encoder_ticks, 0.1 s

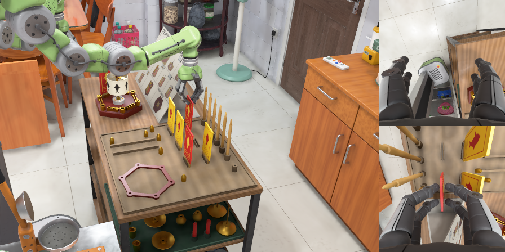R joints -1 36 27 36 130 125 -28, 647 -208 154, -3 -10 -99, -96 27 0, 10, tips 18 -12 147, 18 14 147, -18 14 147, -18 -14 147. L joints 43 -19 70 60 121 146 -129, 373 467 169, 0 0 -100, 89 -46 0, 126, tips 18 74 147, 18 -74 147, -18 -74 147, -18 74 147. Torso joints 831. Base. Camera -231 -1422 1028, 49 67 -56, 82 -56 4
2031,2456,2350,2463,3531,3470,1730,10,18,-12,147,18,14,147,-18,14,147,-18,-14,147,2536,1836,2847,2734,3427,3715,579,126,18,74,147,18,-74,147,-18,-74,147,-18,74,147,831,0,0,2048

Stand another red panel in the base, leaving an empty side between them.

2031,2454,2351,2464,3531,3469,1731,0,18,-6,147,18,8,147,-18,8,147,-18,-8,147,2536,1836,2847,2734,3427,3715,579,126,18,74,147,18,-74,147,-18,-74,147,-18,74,147,831,0,0,2048
